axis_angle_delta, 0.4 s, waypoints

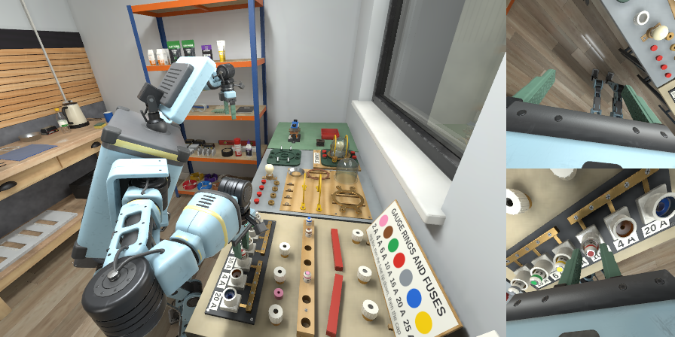R 286 -394 927, 0 0 -100, -79 -61 0, 30. L 479 282 1157, 0 0 -100, 0 -100 0, 110. Base. Camera 164 -874 1461, 30 83 -47, 93 -37 -6

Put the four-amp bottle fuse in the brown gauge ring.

right position: 4.6 0.2 3.4; rotation: 0.42 0.91 0.00 0.1; gripper: 3.4
left position: 0.0 0.0 0.0
base: 0.0 0.0 0.0
